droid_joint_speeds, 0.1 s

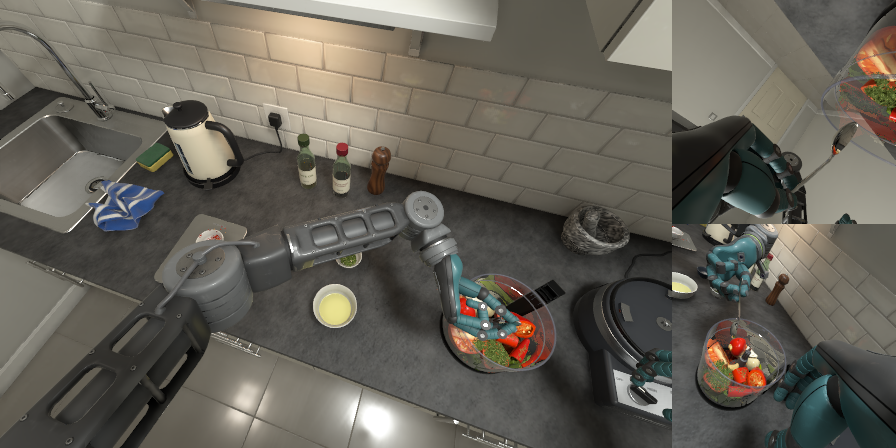R joints -31 38 59 137 81 -94 -19, 302 -443 248, 0 0 -100, 91 42 0, 31, tips 15 24 125, 24 70 126, 6 70 126, -10 40 66. L joints 70 -3 -85 59 148 -82 152, 377 -246 245, -37 -93 7, 84 -30 45, 0, tips 14 -39 125, 23 -54 125, 5 -51 125, -10 -43 56. Torso joints 562. Base. Head 8 58. Camera 228 10 722, 53 7 -85, 14 -99 0

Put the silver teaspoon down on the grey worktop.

[0.00, 0.00, 0.00, 0.00, 0.00, 0.00, 0.00, 0.67, 0.000, 0.000, 0.000, 0.000, 0.000, 0.000, 0.000, 0.000, 0.000, 0.000, 0.000, 0.000, 0.00, 0.00, 0.00, 0.00, 0.00, 0.00, 0.00, 1.00, 0.000, 0.000, 0.000, 0.000, 0.000, 0.000, 0.000, 0.000, 0.000, 0.000, 0.000, 0.000, 0.000, 0.000, 0.000, 0.00, 0.00, 0.00]
